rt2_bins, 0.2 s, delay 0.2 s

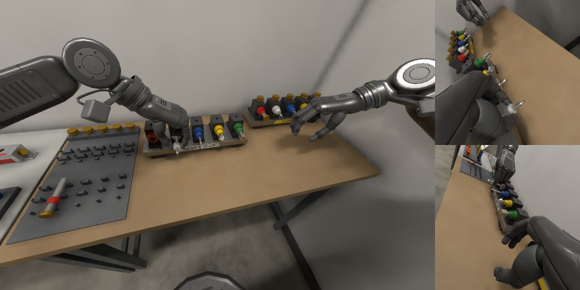R 457 -366 97, 0 27 -96, 44 86 25, 40, tips 15 19 125, 23 74 125, 6 75 125, -10 40 66, -21 39 60. L 502 -2 72, 0 0 -100, 3 100 0, 5, tips 15 -33 124, 15 -61 125, 6 -45 63, -10 -43 56, -22 -42 51. Base. Head -15 31. Camera 218 -25 361, 66 -22 -72, -24 -97 7

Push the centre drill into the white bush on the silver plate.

0 128 128 128 128 128 128 148 128 128 128 128 128 128 128 128 128 128 128 128 128 128 128 139 129 128 128 128 128 255 128 128 128 128 128 128 128 128 128 128 128 128 128 128 128 128 128 128 128 128
